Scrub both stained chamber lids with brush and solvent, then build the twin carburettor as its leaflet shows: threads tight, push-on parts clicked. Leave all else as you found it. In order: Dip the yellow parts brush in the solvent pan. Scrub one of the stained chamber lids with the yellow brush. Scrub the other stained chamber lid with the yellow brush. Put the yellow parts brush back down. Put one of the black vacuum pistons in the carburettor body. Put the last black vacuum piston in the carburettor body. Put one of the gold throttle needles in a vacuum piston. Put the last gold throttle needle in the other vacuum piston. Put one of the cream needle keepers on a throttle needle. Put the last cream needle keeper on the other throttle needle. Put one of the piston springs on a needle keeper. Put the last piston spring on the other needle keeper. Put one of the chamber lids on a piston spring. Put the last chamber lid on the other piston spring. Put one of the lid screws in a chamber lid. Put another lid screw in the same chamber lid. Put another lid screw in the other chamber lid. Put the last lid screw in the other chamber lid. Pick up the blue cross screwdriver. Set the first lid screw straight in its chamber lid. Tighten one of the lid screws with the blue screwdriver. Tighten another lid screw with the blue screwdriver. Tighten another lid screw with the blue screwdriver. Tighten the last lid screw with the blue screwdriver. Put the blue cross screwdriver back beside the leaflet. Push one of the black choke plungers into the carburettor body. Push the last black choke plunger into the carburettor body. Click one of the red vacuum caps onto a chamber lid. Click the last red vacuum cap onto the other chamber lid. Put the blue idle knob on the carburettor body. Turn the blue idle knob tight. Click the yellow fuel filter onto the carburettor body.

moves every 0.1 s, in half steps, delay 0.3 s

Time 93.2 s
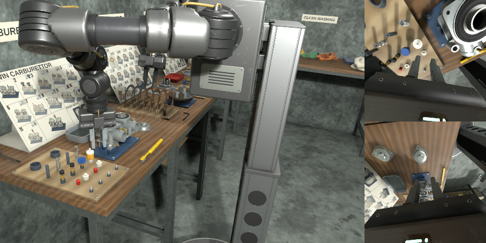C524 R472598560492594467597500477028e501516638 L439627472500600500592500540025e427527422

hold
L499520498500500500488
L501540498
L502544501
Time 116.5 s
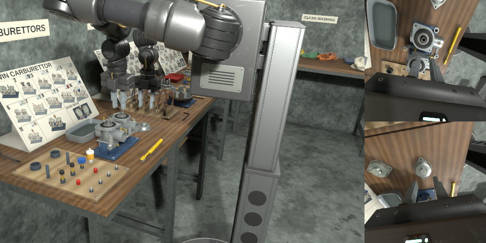C524 R468624557499600494596499471040e476529616 L449602504503599511595501468024e428508444

L502484388516494494500
L500490387518492495500
L500496402516494494500e556518352
L500504427512496495500
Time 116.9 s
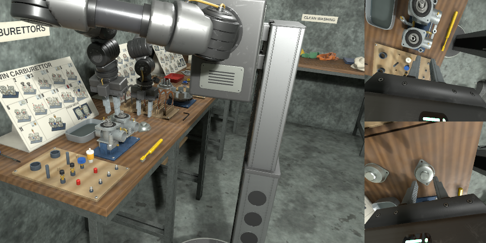C524 R468630557500600500596500470040e473533611 L450598480506597524596500473024e430510408

L500504458507496498500
L500502485
hold
hold
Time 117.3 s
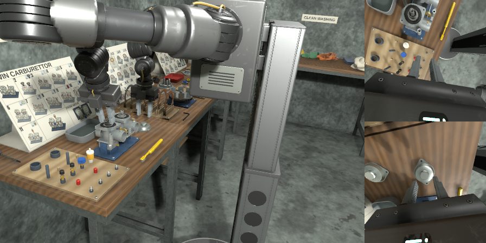C524 R468629556500600500596500471040e473533611 L450598463508594534597500477024e440514383

hold
hold
hold
R501500498 L500500500
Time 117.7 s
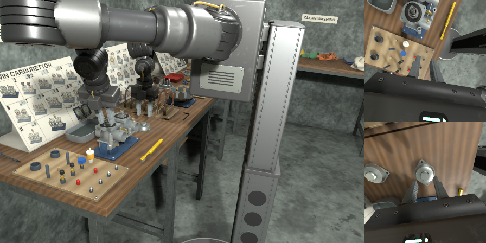C524 R468630557500600500596500471040e473533611 L449598464508594533597500478024e441514382

L500500500
hold
hold
R500524500500502500500
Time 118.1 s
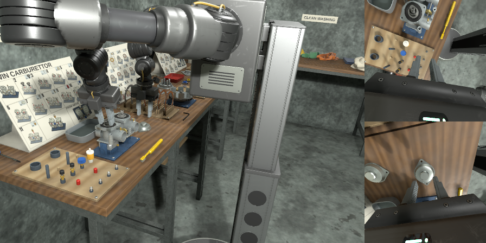C524 R468629556500600500596500471040e472533610 L449598463508594533597500478024e441514382

R498546501
R497550503500502500500
R498538501
R500522500
